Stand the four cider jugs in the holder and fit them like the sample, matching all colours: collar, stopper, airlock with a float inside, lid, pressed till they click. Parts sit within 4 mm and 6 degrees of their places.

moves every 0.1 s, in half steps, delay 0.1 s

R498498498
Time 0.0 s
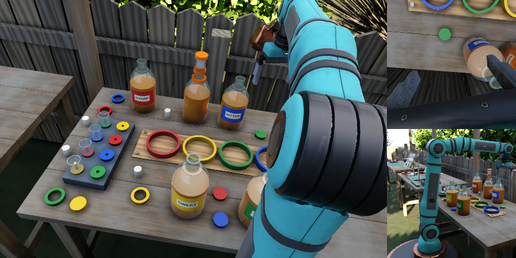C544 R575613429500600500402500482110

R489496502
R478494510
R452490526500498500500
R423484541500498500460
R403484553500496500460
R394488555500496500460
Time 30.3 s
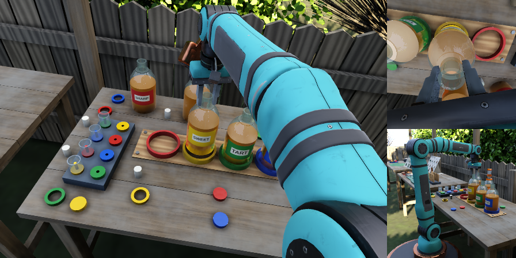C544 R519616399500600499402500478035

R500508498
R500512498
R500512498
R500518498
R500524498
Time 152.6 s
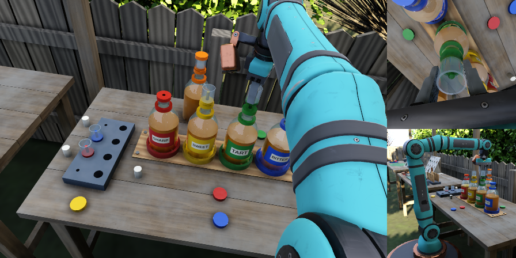C544 R552607394500600500453500412037

R498534498
R500530498
R500524500
R500522500
hold
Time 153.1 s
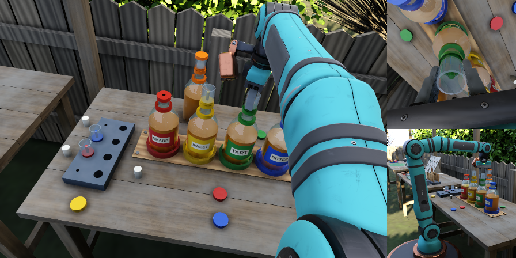C544 R552611394500600500453500412037

hold
hold
R500510498
R500498498
R500494498
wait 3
R498494498502500500513
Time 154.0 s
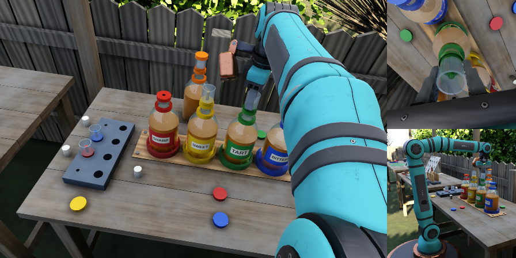C544 R552611394500600500453500412037

hold
hold
R500498498
R500496498
R500486498
R498470500
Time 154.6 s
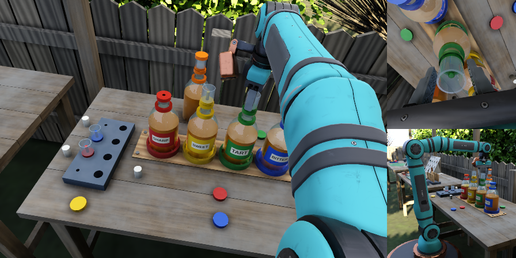C544 R552610394500600500453500412050

R489452506
R474440518
R451444535
R429454554
R407472572
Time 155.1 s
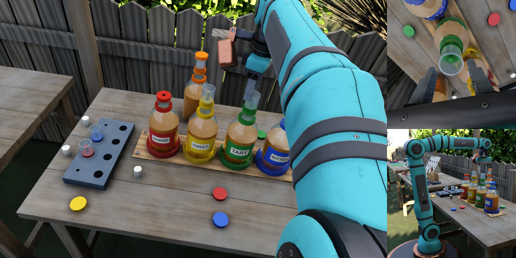C544 R547601398500600500453500412050

R393488582500498500490
R384506586
R382516588
R382528588
R384536588
